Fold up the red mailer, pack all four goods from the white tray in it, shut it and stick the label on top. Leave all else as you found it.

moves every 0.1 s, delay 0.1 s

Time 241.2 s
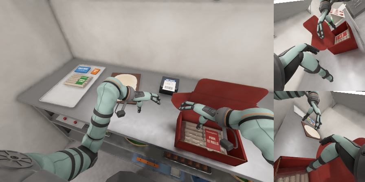C545 R553602313482595525445469578081t513490603i518589604m503590606e612600232 L511602328529595509408531474081t513510603i518411604m503410605e446621283 E519541

B501564501
B501566500
B501569500
B501571500
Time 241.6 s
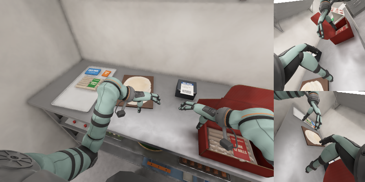C545 R553602313482595525445469578081t513490603i518589604m503590606e609600233 L512602327530595509408531474081t513510603i518411604m503410605e443621284 E519541

B501571500
B501572500
B501572500
B502571500
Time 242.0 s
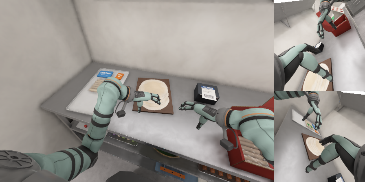C545 R553602313482595525445469578081t513490603i518589604m503590606e609600233 L512602327530595508408531474081t513510603i518411604m503410605e443621284 E519541

B502570500
B501568501
B501565501
B501562500
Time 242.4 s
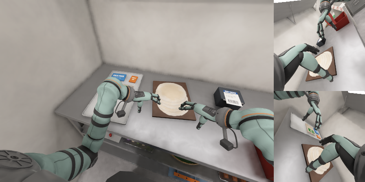C545 R553602313482595525445469578081t513490603i518589604m503590606e610600232 L512602327530595508408531474081t513510603i518411604m503410605e444621283 E519541

B501559500
B501555500
B501550500
B501545500
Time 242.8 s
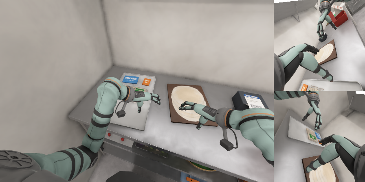C545 R553602313482595525445469578081t513490603i518589604m503590606e611600232 L512602327530595508409531474081t513510603i518411604m503410605e445621283 E519541

B501540500
B500535500
B500529500
B501522500
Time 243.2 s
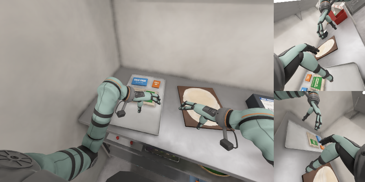C545 R553602312482595525445469578081t513490603i518589604m503590606e612600232 L512602327530595508409531474081t513510603i518411604m503410605e446621282 E519541

B501516500
B500510500
hold
hold
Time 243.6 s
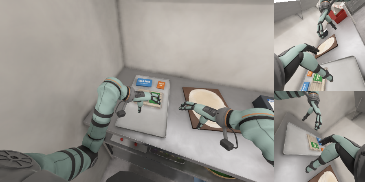C545 R553602312482595525445469578081t513490603i518589604m503590606e614600231 L512602327530595508409531474081t513510603i518411604m503410605e448621282 E519541

hold
hold
hold
hold
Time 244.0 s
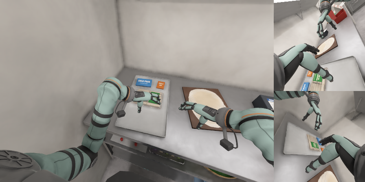C545 R553602313482595525445469578081t513490603i518589604m503590606e612600232 L512602327530595509408531474081t513510603i518411604m503410605e446621283 E519541

hold
hold
R499500503 L499500502
R493505523 L496505521e488494512
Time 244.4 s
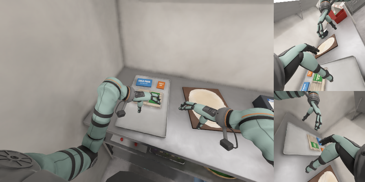C545 R553602313482595525445469578081t513490603i518589604m503590606e613600232 L512602328530595508408531474081t513510603i518411604m503410605e447621283 E519541

R486510544500499500500 L492510541500499500500e488491519
R483513555500498500500 L489513551500498500500e498491518
R483513557 L489514553e503490517
R483513555501499500500 L490513551501498500500e505488518
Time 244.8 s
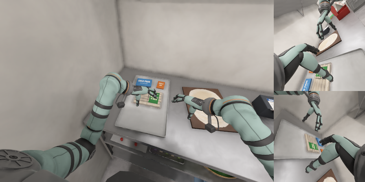C545 R549606329481595524444470577081t513490603i518589604m503590606e605601245 L509606343529595508409530473081t513510603i518411604m503410605e444618289 E519541

R484513553 L491512549e507487520
R484512553502499499500 L491513548501498500500e508485522
R484512555502499499500 L491513550e508481524
R484512555501499500500 L490512551501498500500e508477526
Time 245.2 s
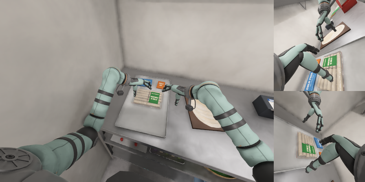C545 R541614357481595524441470575081t513490603i518589604m503590606e588596267 L505614368529595508409531471081t513510603i518411604m503410605e447610301 E519541

R485512551501499500500 L491512547
R491507531 L495507528
hold
R500497498
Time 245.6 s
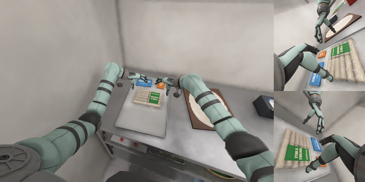C545 R536619373480595523440470574081t513490603i518589604m503590606e577588276 L503619383530595508410531470081t513510603i518411604m503410605e449603307 E519541

hold
L501498499501499500500
L500499500
hold
